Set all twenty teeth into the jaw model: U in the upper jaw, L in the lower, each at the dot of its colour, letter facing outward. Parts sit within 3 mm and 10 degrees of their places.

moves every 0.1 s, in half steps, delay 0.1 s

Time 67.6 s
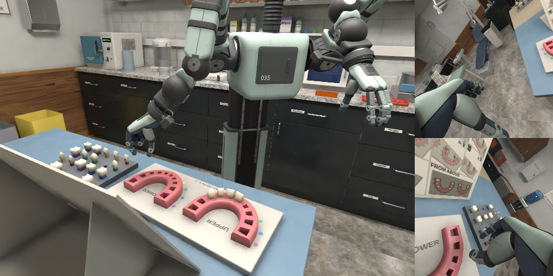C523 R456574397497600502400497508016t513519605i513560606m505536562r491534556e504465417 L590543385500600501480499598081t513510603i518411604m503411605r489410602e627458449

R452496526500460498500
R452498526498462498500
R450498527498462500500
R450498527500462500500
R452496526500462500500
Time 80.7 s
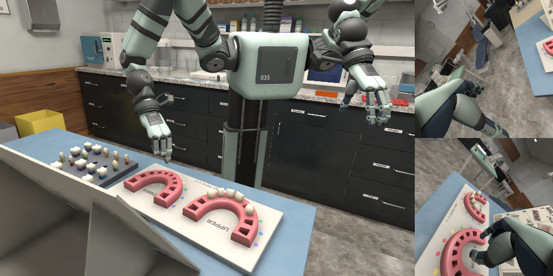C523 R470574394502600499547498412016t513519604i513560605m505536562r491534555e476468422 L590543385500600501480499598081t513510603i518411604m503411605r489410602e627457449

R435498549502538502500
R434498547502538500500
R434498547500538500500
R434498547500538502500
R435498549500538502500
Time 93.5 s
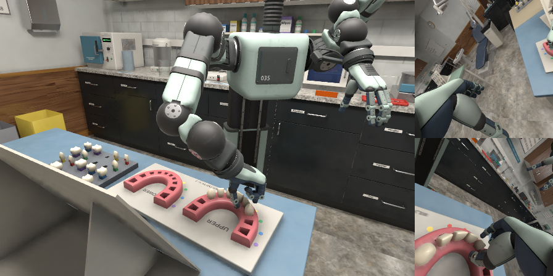C523 R524586361504600500593496535021t513516604i513562605m505537561r492533555e499499399 L590543385500600501480499598081t513510603i518411604m503411605r489410602e627458449

R496458504500498502500
R484446508500496502500m500500501
R452452514498490502500
R422464523498486500500e448482513
R402480527500482500500e428492517
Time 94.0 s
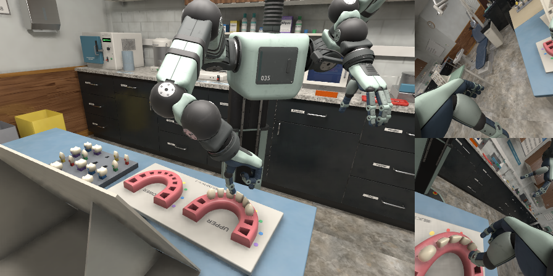C523 R520577362503600499592497539021t513516604i513562605m505537562r492534555e497493401 L590543385500600501480499598081t513510603i518411604m503411605r489410602e627458449

R394492529500478502500e428504515
R394498529500478502500e434514515
R396498529500478502500e436518517
R396498529500478502500
R396496529500478502500
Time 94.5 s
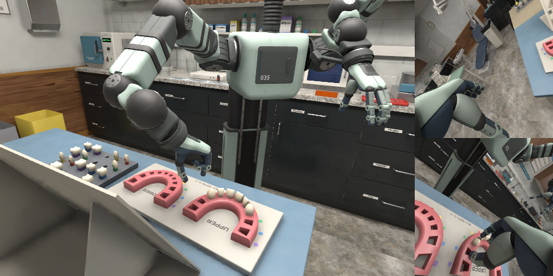C523 R492574369503600500583498555021t513516604i513562605m505537562r492534555e479492406 L590543385500600501480499598081t513510603i518411604m503411605r489410602e627457449

R394498529500480504500e440524525
R396498529500480504500e444522527
R398496529500478502500e450528527
R396498529500478502500e452534526
R396498529500478502500e454540526
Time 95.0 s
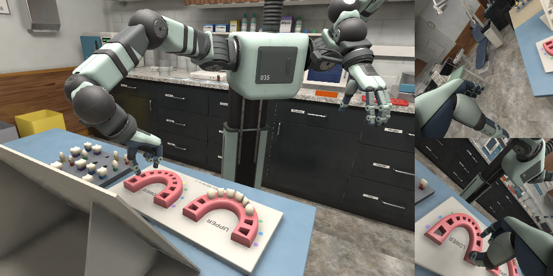C523 R460574377501600500569499572021t513516604i513562605m505537562r492534555e461500414 L590543385500600501480499598081t513510603i518411604m503411605r489410602e628457449

R396498529498478502500e464540522
R396498529498478504500e476532516
R400500529500480504500e484524512
R412504525500482502500e488530508
R428510521500486502500
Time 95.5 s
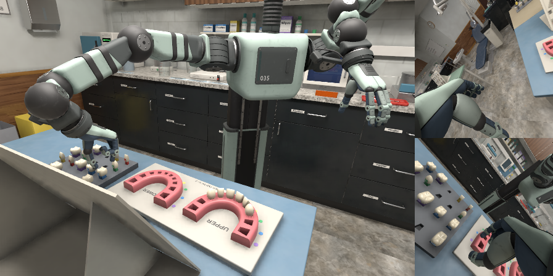C523 R435574384500600500556500583021t513516604i513562605m505537562r492534555e455507419 L590543385500600501480499598081t513510603i518411604m503411605r489410602e628458449

R452518514500490504500
R476524508500492502500
R494520504
R502514504
R502506504
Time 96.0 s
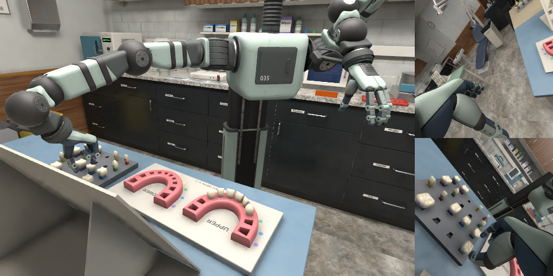C523 R423579386500600501548500588021t513516604i513562605m505537562r492534555e453515419 L590543385500600501480499598081t513510603i518411604m503411605r489410602e628458449

hold
hold
hold
hold
hold
R504498504
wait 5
R504496506
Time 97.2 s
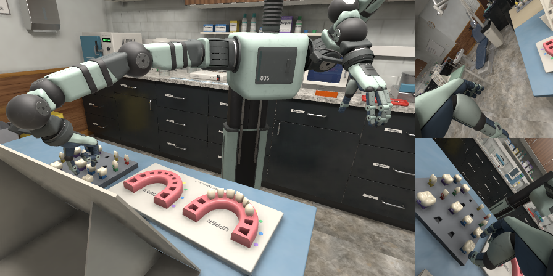C523 R423580386499600500548500588021t513516604i513562605m505537562r492534555e453516419 L590543385500600501480499598081t513510603i518411604m503411605r489410602e628458449

hold
hold
hold
R504510504
R504524504
R504532504
